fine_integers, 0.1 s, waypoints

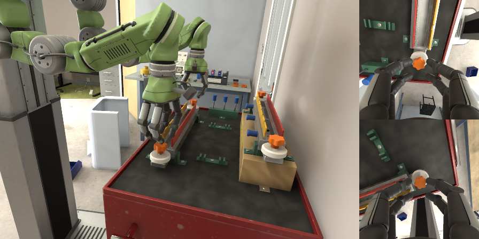R 487 -279 1067, 0 1 -100, -46 -89 -1, 28, tips 19 -22 147, 18 22 146, -18 22 146, -18 -22 146. L 546 144 1067, 0 1 -100, -100 5 0, 28, tips 19 22 147, 18 -22 146, -18 -22 146, -18 22 146. Base. Camera 583 -791 1315, -9 92 -37, 99 12 5
48718,-27891,106747,-30418,7426,116,2768,1862,-2183,14665,1842,2185,14627,-1842,2192,14646,-1842,-2201,14609,54610,14353,106741,-21586,22788,121,2760,1874,2206,14652,1842,-2154,14638,-1842,-2154,14625,-1842,2164,14630,0,0,0

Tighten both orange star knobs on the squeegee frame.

48740,-28312,106660,-30501,7224,8,2709,1862,-2151,14683,1842,2219,14637,-1842,2225,14655,-1842,-2236,14618,54590,14456,106774,-21563,22818,119,2823,1873,2229,14658,1842,-2205,14627,-1842,-2197,14614,-1842,2197,14639,15,-40,-2
